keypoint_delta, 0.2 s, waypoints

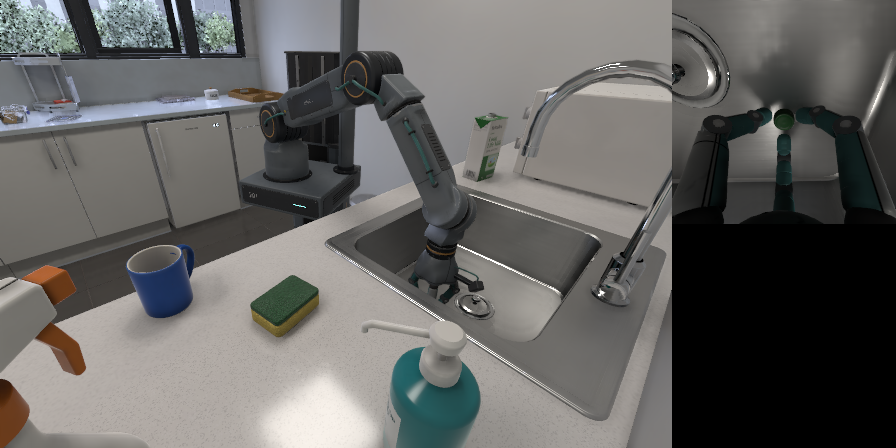R 222 521 542, 0 100 0, -99 0 -17, 32, tips 0 -24 146, 21 12 146, -21 12 146. Camera 542, 0 49 87, 100 -1 0

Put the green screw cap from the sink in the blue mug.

R500505500494500498507500500t500504499i495497499m504497499
